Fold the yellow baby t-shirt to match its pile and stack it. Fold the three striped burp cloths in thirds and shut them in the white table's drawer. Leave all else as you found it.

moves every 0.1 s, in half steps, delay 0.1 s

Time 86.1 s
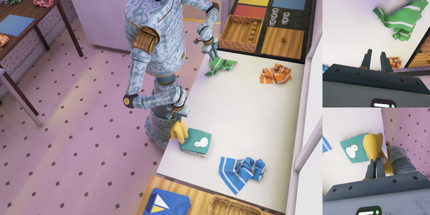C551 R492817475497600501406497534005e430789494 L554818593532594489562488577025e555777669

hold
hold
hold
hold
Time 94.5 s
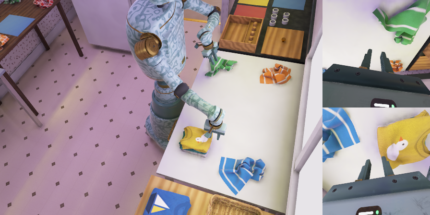C551 R540837460503600499406504535032e496802516 L555827593532594489562488577025e558784668

R489470516496500491500
R493484509500500494500
hold
hold
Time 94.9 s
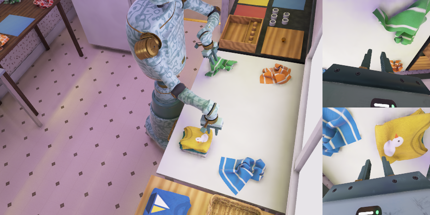C551 R538833462509600497407509535032e494804518 L554827593532594489562488577025e558784668

hold
R494502513499500502480
R491506526501500504500
R487512538502500507500
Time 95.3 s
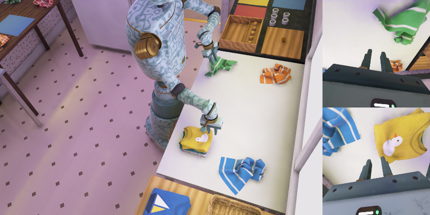C551 R537834464507600497406508535012e493805520 L554827593532594489562488577025e558784668

R484518541502500507500
R485524539504500509500
R486528534504500509500
R489534526
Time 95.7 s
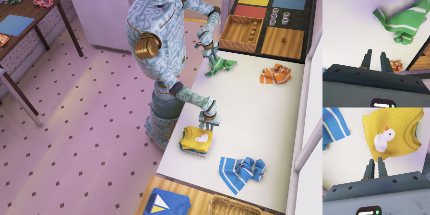C551 R534838471502600499406502535012e490807524 L554827593532594489562488577025e558784668

R491534518501500502500
R493530510
R496524505
R498514501
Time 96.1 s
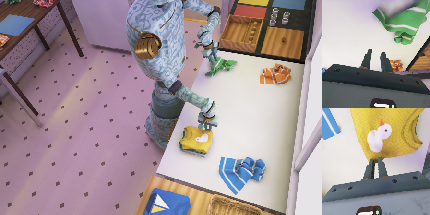C551 R533844475500600500406500535012e489808529 L554827593532594489562488577025e558784668

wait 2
R500498500
hold
R500504500
R500508500
